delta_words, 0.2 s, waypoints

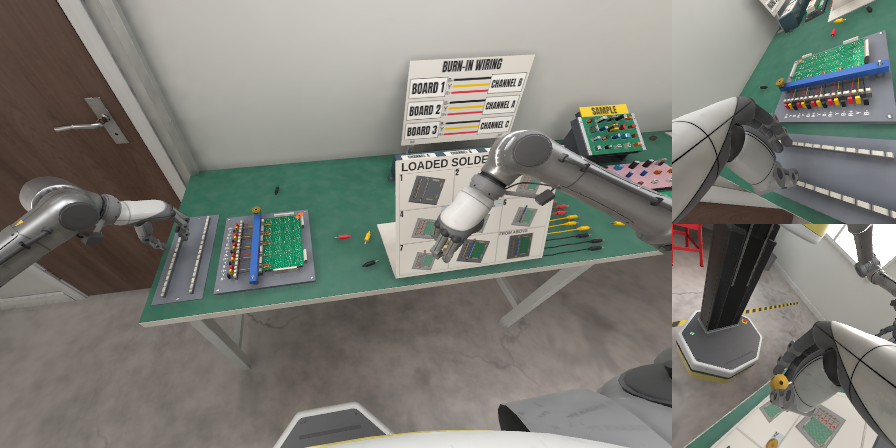R 253 479 340, 1 100 0, -81 1 -58, 18, tips 15 31 134, 26 65 136, 7 66 136, -11 46 60. L -418 526 410, 0 100 0, -66 0 -75, 31, tips 15 -27 134, 25 -74 135, 7 -74 135, -12 -75 131. Base. Camera 597, 0 75 66, 100 0 0

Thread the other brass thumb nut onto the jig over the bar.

R left 55 down 10 near 10 ccw 3 close 14t499512497i499495498m500493497r500500500 L right 0 close 1t500500500i500500500r500500500 B500500500
